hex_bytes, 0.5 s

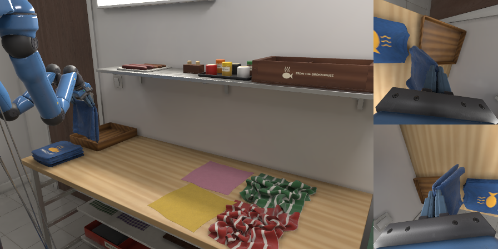R -555 403 1687, 26 87 41, -51 49 -71, 7. L -688 405 1782, 26 88 41, 51 -48 71, 8. Base. Camera 724, -1 30 95, 100 2 0

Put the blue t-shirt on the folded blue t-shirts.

800800800800800800F41800800800800800800EB6785C8F7FD
